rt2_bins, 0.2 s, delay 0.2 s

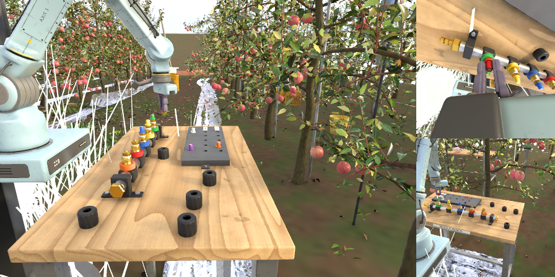R 485 152 977, 0 0 -100, 57 -82 0, 12. Camera 638 -800 1155, 1 95 -30, 100 -1 0

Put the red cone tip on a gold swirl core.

0 122 86 133 128 128 128 227
